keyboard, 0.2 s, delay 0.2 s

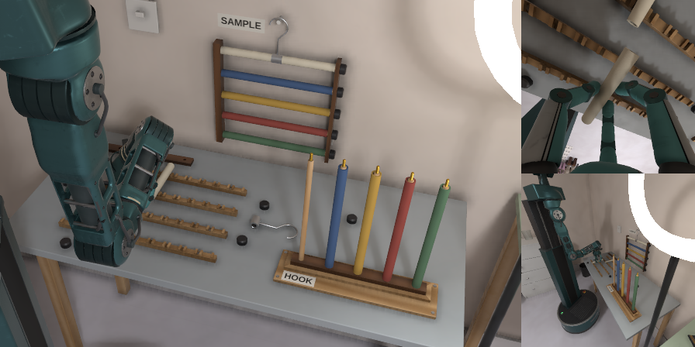R -272 959 1009, 1 100 3, 96 0 -28, 24, tips 0 -21 155, 17 10 153, -17 10 153. Base. Camera 1759, 1 64 76, 100 -2 0

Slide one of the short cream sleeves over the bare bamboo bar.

> d36 r30 s7 i7 e1 l3 x15
